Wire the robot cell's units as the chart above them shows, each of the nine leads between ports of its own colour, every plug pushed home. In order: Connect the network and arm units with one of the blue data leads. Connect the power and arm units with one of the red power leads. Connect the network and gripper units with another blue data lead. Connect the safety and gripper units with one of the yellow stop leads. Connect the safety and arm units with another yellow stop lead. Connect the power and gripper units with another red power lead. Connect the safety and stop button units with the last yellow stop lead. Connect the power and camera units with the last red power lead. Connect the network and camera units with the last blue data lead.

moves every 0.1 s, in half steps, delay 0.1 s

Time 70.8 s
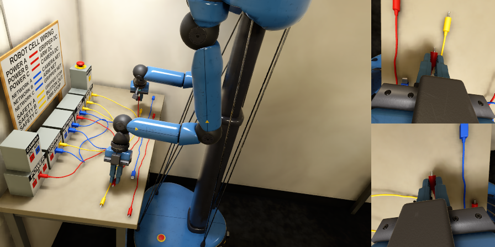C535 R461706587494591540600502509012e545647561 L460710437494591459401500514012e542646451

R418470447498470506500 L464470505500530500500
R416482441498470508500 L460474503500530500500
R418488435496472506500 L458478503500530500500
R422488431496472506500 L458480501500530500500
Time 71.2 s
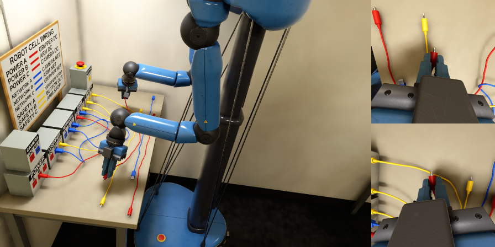C535 R442700575481591537595507531012e535649563 L452704438485591462407500536012e540647452

R431492424496470506500 L458482499500530500500
R443494414496470506500 L456484500500530500500
R459496405496472506500 L456488500500530500500
R471500401494472506500 L456492498500528502500
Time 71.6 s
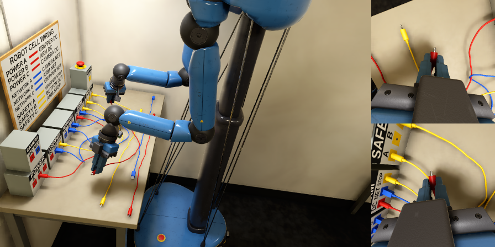C535 R428698556469591529585512551012e523650562 L442700438477591466418500557012e536648453

R478504399494470506500 L454492496500528502500
R482504397494470504500 L454492494500530500500
R484504396494472504500 L456494494500530500500
R484504396494472504500 L458496489500530500500
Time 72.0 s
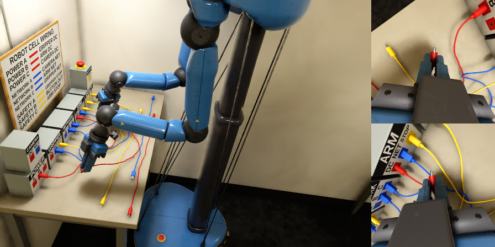C535 R423698534460590518571517568012e518650560 L432699437470591473433500574012e530649454

R484504396494470504500 L457496485500530500500
R484504396492470504500 L459498483500530500500
R486504396492472504500 L461500479500530502500
R486504396494472502500 L465502475500530502500
